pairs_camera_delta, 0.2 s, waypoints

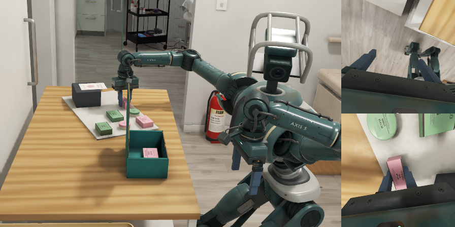R -206 -47 1926, -7 91 41, -88 14 -45, 29. L 196 172 1150, -8 91 41, -23 -41 88, 110. Base. Camera 1639, 8 -91 -40

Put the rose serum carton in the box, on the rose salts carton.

R: position x=+4 y=-20 z=-18 rotation rx=+0.0 ry=-0.5 rz=-0.2 grip=-2 | L: position x=+0 y=+0 z=+0 | base forward=+0 left=+0 turn_left=+0.0
